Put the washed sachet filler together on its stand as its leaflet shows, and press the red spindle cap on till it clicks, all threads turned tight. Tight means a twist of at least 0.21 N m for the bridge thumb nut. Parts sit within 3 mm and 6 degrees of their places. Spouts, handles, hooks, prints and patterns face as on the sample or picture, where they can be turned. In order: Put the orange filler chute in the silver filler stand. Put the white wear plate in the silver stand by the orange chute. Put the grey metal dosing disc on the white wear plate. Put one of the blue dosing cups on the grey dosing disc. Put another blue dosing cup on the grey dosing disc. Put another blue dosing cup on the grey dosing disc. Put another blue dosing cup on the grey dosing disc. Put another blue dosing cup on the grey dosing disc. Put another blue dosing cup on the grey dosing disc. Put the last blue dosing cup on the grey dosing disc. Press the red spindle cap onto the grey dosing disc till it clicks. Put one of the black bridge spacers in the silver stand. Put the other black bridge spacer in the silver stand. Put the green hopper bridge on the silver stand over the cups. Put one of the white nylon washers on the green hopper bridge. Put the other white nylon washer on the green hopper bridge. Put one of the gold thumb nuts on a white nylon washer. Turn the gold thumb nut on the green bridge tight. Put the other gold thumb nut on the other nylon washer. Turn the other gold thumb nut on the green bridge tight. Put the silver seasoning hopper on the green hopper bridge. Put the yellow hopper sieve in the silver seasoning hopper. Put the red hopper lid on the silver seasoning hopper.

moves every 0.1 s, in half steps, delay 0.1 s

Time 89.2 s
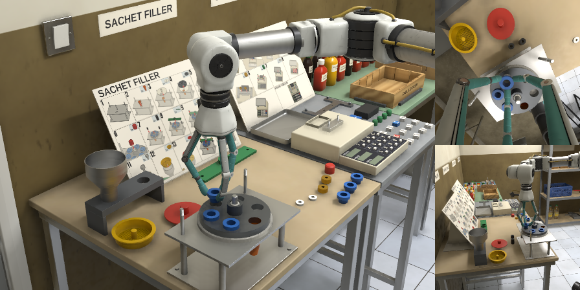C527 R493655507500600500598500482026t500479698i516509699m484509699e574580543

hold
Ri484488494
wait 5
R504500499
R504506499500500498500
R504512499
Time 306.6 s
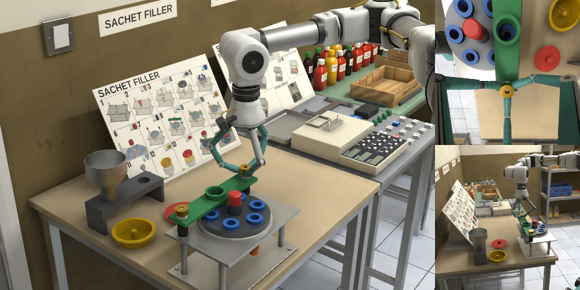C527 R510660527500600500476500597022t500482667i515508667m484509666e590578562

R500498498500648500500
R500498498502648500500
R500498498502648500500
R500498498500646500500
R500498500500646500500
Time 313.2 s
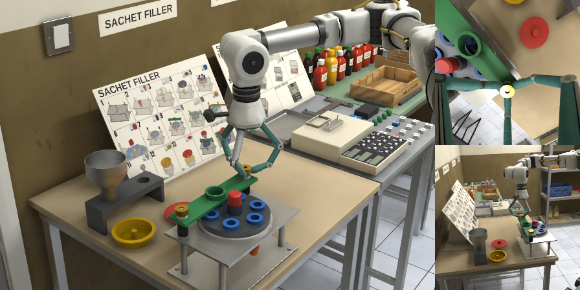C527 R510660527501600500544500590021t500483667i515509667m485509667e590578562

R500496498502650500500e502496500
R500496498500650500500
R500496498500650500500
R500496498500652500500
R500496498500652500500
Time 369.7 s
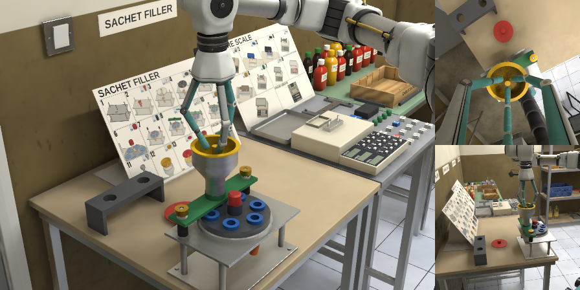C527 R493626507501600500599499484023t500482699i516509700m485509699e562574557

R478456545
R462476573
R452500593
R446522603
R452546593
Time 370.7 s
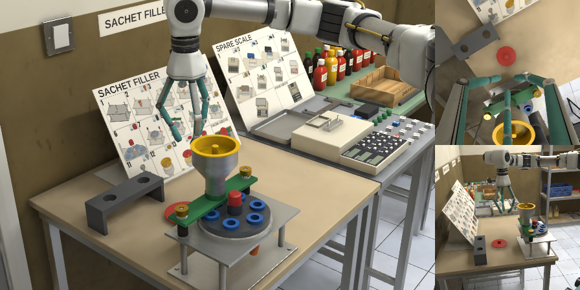C527 R478639536501600500599499485035t500476699i521512700m479512699e563577557

R485626528e500532498
R485626528e495536495
R488624526e491542492
R490624523e489540492
R493612515
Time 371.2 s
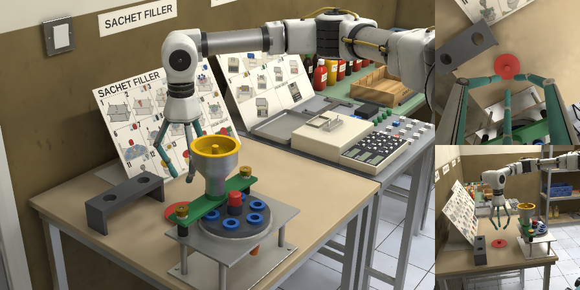C527 R475666542501600500599499485035t500476699i521512700m479512699e562584556

R497594508
R498562502
R500534498
hold
hold
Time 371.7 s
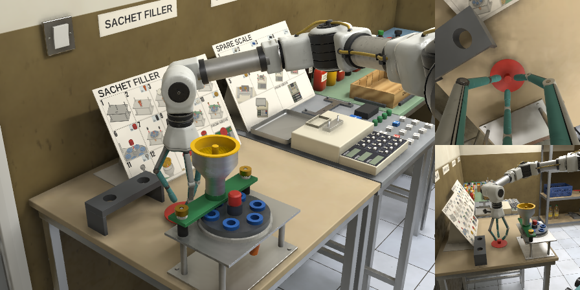C527 R473682544500600500599499485035t500476699i521512700m479512699e560590555

hold
hold
R502508498
R502522498t500502500i497499500m502499500
R504532499t500505500i495498500m504498500
R502534498i495497500
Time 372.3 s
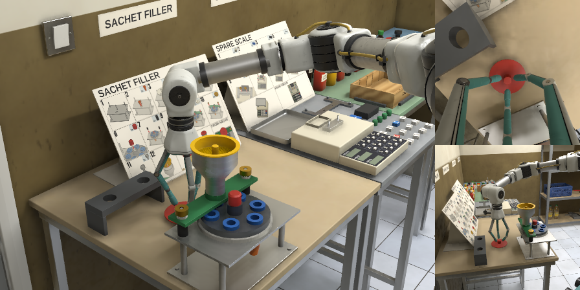C527 R474685544500600500599500485032t500478699i519511700m480511699e559591555

R504522499t500505500i495497500m503498500
Rt500504500i495497500m503498500
Rt500505500i495497500m503498500
R501498496t500499500i499500499m503498500
Rt500499500m503498501
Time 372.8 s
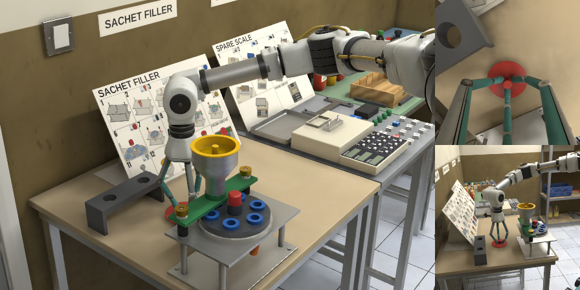C527 R474689544500600500599500485019t500484700i513508700m485508699e559592554

Rm504498501
Rt500505499i495496499m503499499
R502498498t500509497i489493496m507496496
R502484498t500513496i484491494m512493494
R502458498i486491495
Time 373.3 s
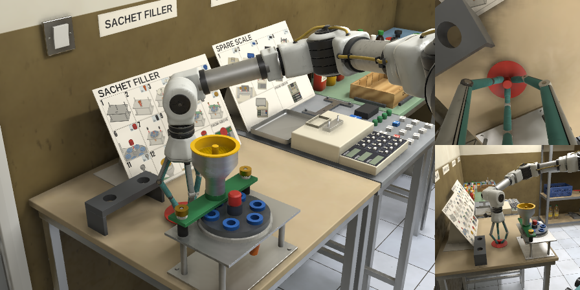C527 R474689544500600500599500485017t500484699i512508699m487507699e559592554

R503420496t500511497
R503388494t500510497
R506368489
R509360481
R514358474
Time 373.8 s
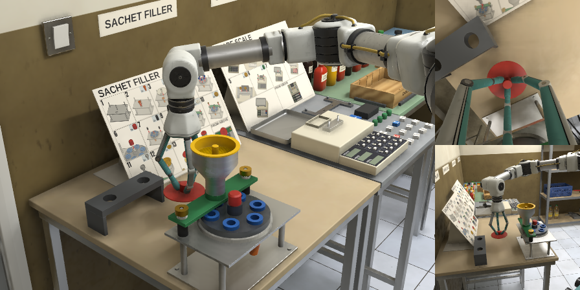C527 R474670544500600500599500484016t500485699i512508699m488507699e561587556

R517358470
R517358468
R517358468e500458502
R517360468e498456502
R518360464
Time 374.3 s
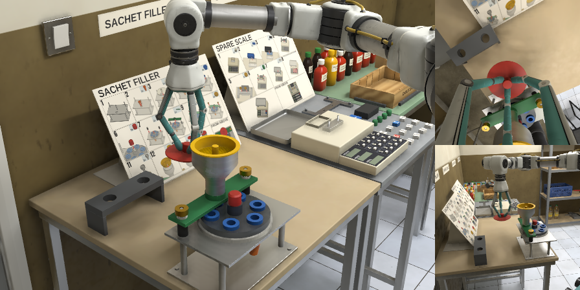C527 R477641538500600500599500484016t500485699i512508699m488507699e563578557

R524370451
R534382433
R545408412
R557436392
R560466386
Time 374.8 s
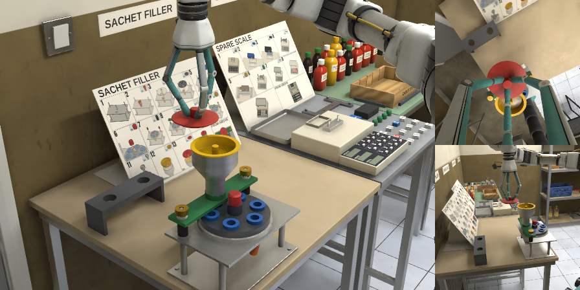C527 R483616525500600500599500484016t500485699i512508699m488507699e562570557

R556490394i486490494
R544512416
R529536446
R515540472
R506530489
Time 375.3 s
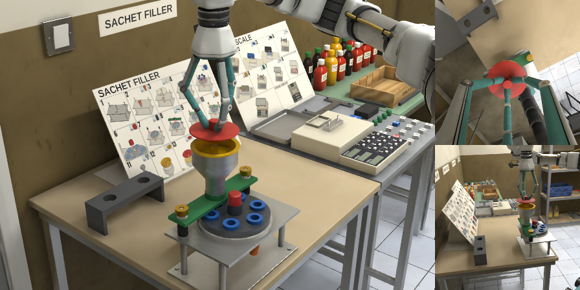C527 R493617507500600500599500484016t500485699i512508699m488507699e560570556

R503512496
hold
hold
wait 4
R500500498502500500500
R500504498504500501500
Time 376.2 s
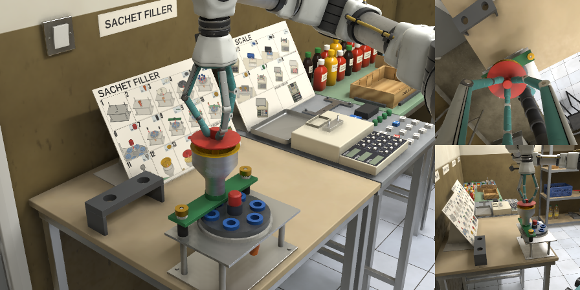C527 R493620507500600500599500484016t500485699i512508699m488507699e561572557

R500510498504500499500
R500512498504500499500
R500514498m511494496
R500514498
hold
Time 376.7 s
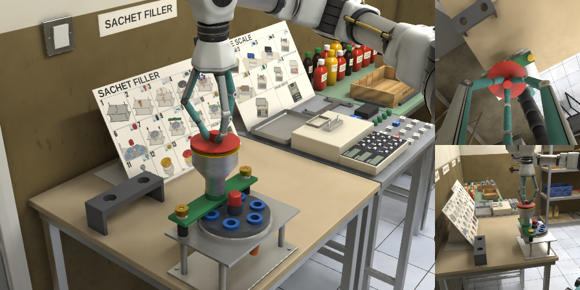C527 R493622507501600502599499484016t500485699i512508699m488507699e560572556

hold
R503498496
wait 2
Rt500505498i493495497m506497498
Rt500501500i500500501m500500501
R501496496t500499500i501500500m499500500
Rt500498500i501501500m499501500
Ri502501499m498501499
Rt500498500m498501500
Rt500496500i505502500m496502500
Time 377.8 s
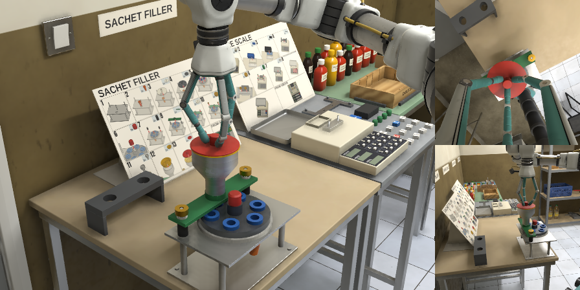C527 R493624507501600502599500484021t500482699i514509699m486508699e560573556

Rm496502500
Rm497502500
Ri502500500
hold
hold
R502486498
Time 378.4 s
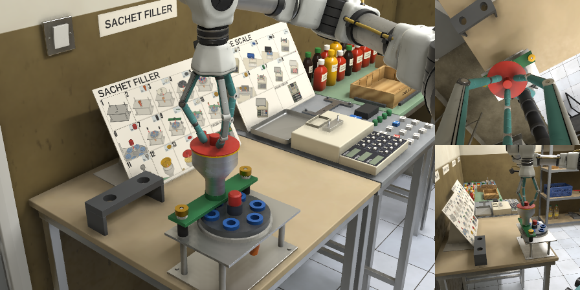C527 R493624507501600502599500484031t500478699i519511699m481511699e560573556

R502466498
R506442503t500493500i505503500m494503500
R510426514t500488500i510506500m489506500
R518428536t500489500i510506500e535466510
R530444564e562472518
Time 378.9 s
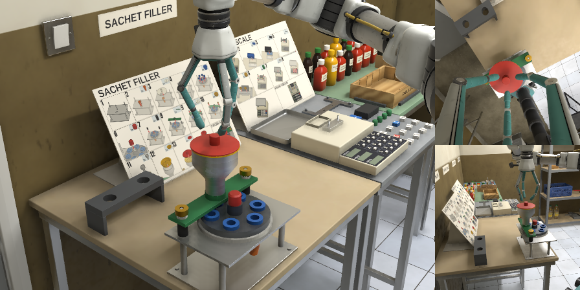C527 R493615509501600502599500484049t500468699i527515699m473515699e560571556

R538460587
R544472599
R541478594
R536482577
R526486553
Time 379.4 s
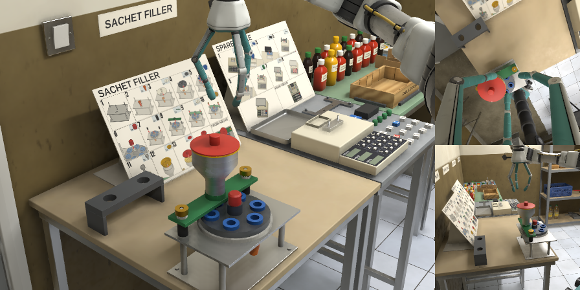C527 R501607527501600502599500484057t500465699i531518699m470517699e573567560

hold
hold
hold
hold
hold
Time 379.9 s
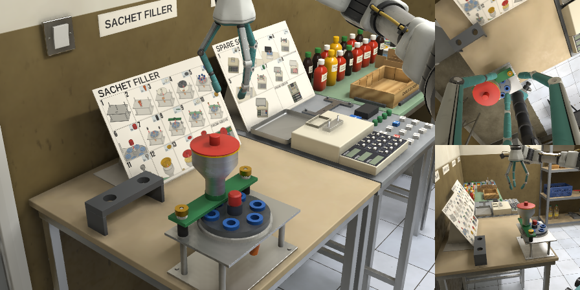C527 R503606533501600502599500484057t500465699i531518699m470517699e578568561

hold
hold
hold
hold
hold
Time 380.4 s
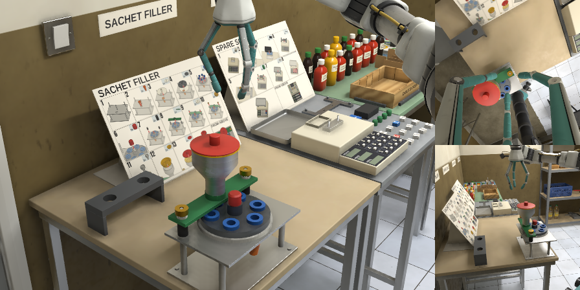C527 R503606533501600502599500484057t500465699i531518699m470517699e578568561

hold
hold
hold
hold
hold
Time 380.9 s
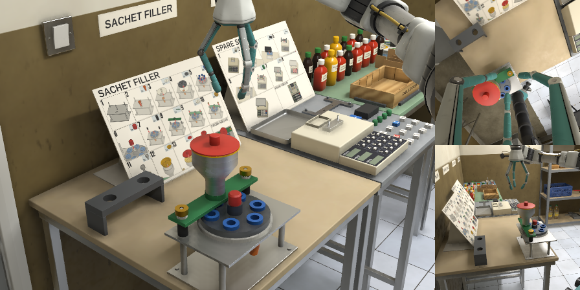C527 R503606533501600502599500484057t500465699i531518699m470517699e578568561

done
